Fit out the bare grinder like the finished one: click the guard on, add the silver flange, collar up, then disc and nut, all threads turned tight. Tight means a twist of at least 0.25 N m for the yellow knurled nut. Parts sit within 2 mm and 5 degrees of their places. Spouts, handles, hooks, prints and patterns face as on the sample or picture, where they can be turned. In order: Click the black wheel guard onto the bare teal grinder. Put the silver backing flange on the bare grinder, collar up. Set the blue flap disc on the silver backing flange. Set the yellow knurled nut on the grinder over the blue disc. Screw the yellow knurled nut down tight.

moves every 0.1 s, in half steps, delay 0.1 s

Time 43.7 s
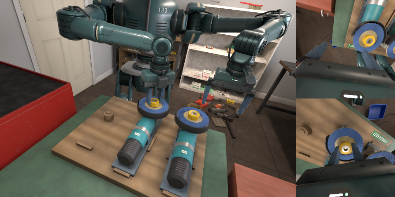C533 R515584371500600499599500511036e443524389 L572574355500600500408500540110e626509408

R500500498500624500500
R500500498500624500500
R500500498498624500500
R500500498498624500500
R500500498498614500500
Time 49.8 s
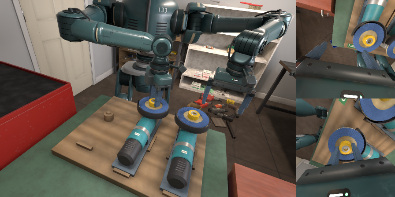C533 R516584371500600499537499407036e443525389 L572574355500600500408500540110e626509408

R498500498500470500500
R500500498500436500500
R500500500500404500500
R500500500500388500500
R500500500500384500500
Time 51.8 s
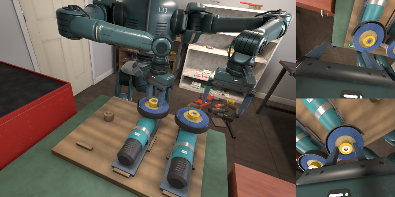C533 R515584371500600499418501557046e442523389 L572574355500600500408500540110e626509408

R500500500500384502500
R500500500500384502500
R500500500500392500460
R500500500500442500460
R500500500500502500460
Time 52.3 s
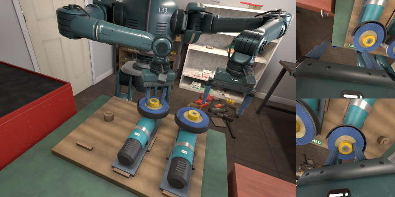C533 R515584371500600499407500463038e443523389 L572574355500600500408500540110e626509408

R500500500500560500490
R500500500500596500490
R500500500500612500490
R500500500500616500500
R500500500500616500500
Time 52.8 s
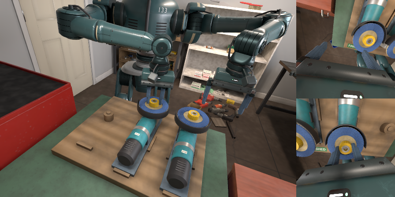C533 R515584371500600499405500531036e443523389 L572574355500600500408500540110e626509408

R500500500500614500500
R502500500500616498500
R502500500500616498500
R502500500500616498500
R502500498500614498500
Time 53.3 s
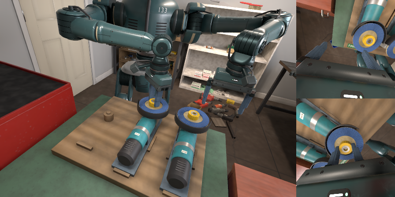C533 R515584371500600499480501598036e443524389 L572574355500600500408500540110e626509408

R502500498500614498500
R502500498500614498500
R502500498498616498500
R502500498498618498500
R502500498498616498500e498498500
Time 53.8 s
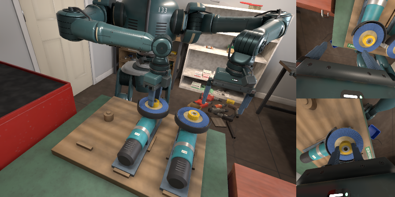C533 R515584371500600499575501566036e443525389 L572574355500600500408500540110e626509408

R502500498498614500500
R500500496498616500500
R500500496498618500500
R500500496498616500500
R500500496498614500500
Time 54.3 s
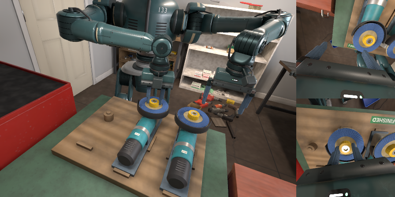C533 R516584371500600500597500477036e443525389 L572574355500600500408500540110e626509408

R500500496498616500500
R500500498498608500500
R500500498498570500500
hold
hold
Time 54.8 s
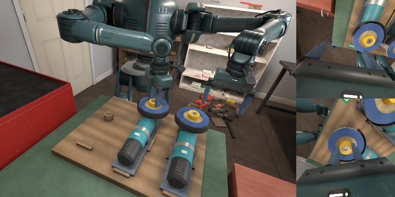C533 R516584371500600499541499409036e443526389 L572574355500600500408500540110e626509408

hold
R498498498498538500500
R498498498498566500500
R498498498498552500500
R498498498498522500500
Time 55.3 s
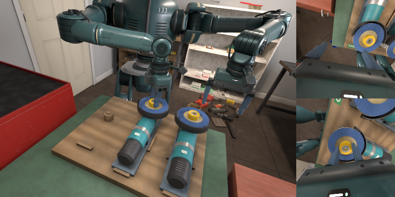C533 R516584371500600499515499401036e442526389 L572574355500600500408500540110e626509408

hold
hold
R498498498500506500520
hold
hold
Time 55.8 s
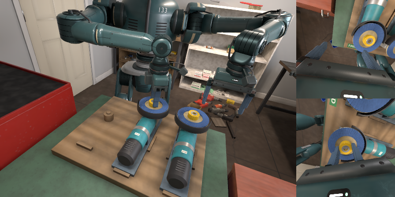C533 R516584371500600499511499401040e442526389 L572574355500600500408500540110e626509408

hold
R502502502
hold
R500500500500500500524
R500488500
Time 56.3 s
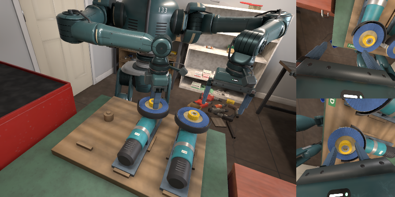C533 R516584371500600499510499400060e442526389 L572574355500600500408500540110e626509408

R500472500
R500448500
R500428500
R500420500
R500422500
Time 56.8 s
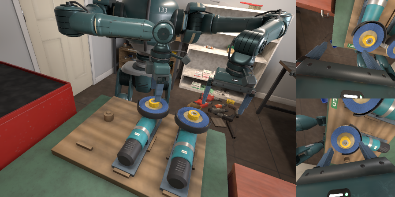C533 R515570371501600499510499400080e442519389 L572574355500600500408500540110e626509408

R500440500
R500462500
R500482500
hold
hold
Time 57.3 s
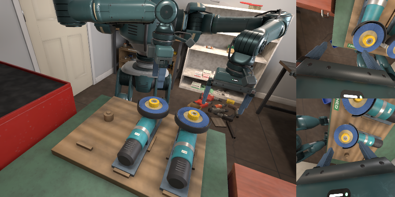C533 R515560371501600499510499400080e443514389 L572574355500600500408500540110e626509408

hold
hold
hold
R500502498
hold
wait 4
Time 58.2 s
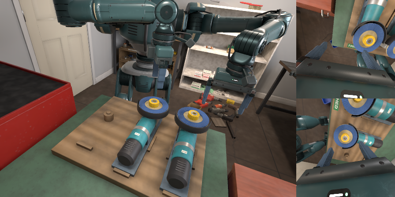C533 R515561371501600499510499400080e443514389 L572574355500600500408500540110e626509408

hold
hold
hold
hold
hold
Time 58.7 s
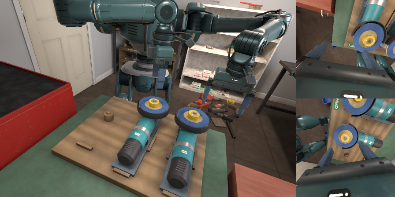C533 R515561371501600499510499400080e443514389 L572574355500600500408500540110e626509408

done
